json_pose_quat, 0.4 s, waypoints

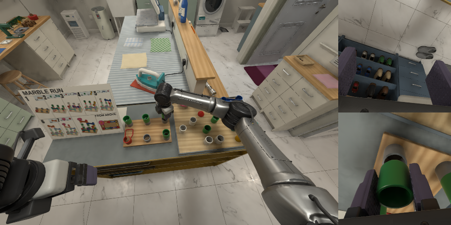R 562 -105 100, -1 0 -100, -95 -31 1, 39. L 300 205 339, 0 0 -100, 0 -100 0, 94. Base. Head -18 57. Camera 226 -21 657, 51 -17 -84, -31 -95 0
{"right": {"position": [0.562, -0.105, 0.100], "rotation": [0.002, 0.810, -0.587, -0.002], "gripper": 0.039}, "left": {"position": [0.300, 0.205, 0.339], "rotation": [0.000, -1.000, 0.000, 0.000], "gripper": 0.094}, "base": [0.000, 0.000, 0.000], "head": [-0.313, 1.003]}

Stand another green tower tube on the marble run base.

{"right": {"position": [0.561, -0.102, 0.094], "rotation": [0.000, 0.809, -0.588, -0.001], "gripper": 0.029}}
